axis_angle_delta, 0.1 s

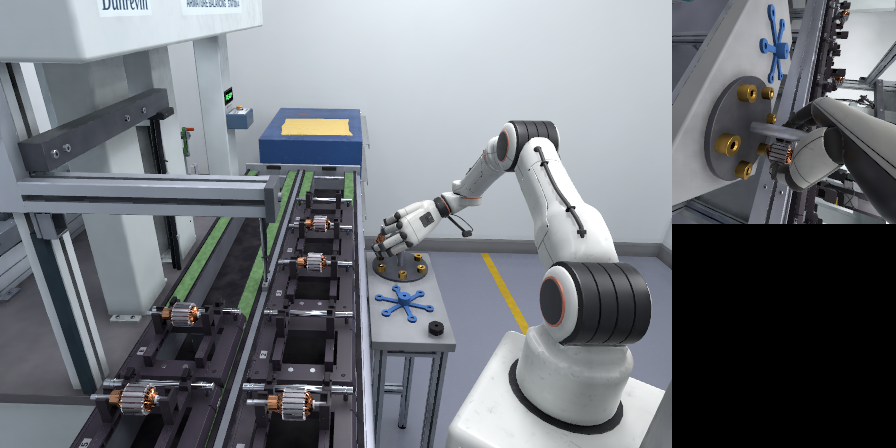R 634 -386 842, 80 8 -59, -10 100 0, 41, tips 22 36 176, 34 99 178, 9 99 178, -14 61 79, -31 60 72. Base. Camera 50 650 1494, 53 -72 -44, -80 -60 1

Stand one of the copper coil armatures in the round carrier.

position: 0.0 0.0 0.0; rotation: -0.65 -0.65 -0.39 0.3; gripper: 4.7; thumb: 0.0 -0.5 0.0; index: 0.0 0.4 0.0; middle: 0.0 0.4 0.0; ring: 0.0 0.0 0.0; little: 0.0 -0.1 0.1
base: 0.0 0.0 0.0
